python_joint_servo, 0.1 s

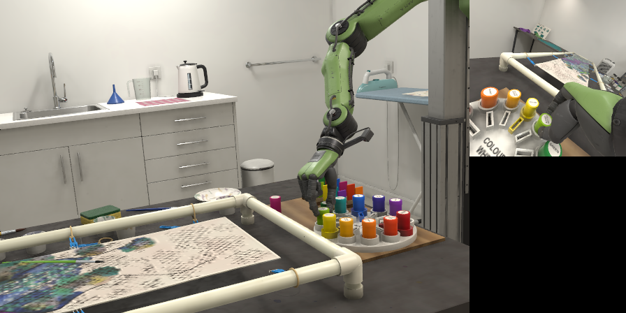R joints -32 54 70 -24 104, 269 -637 68, 20 -2 -98, 42 -90 10, 14, tips 16 26 124, 15 65 125, 7 45 63, -10 44 56. Torso joints 863. Base. Camera 1370 -1036 450, -96 18 -21, 20 98 -7
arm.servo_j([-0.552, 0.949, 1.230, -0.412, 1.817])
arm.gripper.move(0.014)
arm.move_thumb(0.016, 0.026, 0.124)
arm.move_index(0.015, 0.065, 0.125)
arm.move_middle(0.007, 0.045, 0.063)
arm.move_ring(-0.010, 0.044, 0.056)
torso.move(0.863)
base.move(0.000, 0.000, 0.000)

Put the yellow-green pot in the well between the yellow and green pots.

arm.servo_j([-0.544, 0.943, 1.220, -0.407, 1.808])
arm.gripper.move(0.000)
arm.move_thumb(0.017, 0.039, 0.121)
arm.move_index(0.018, 0.052, 0.122)
base.move(0.000, 0.000, -0.001)
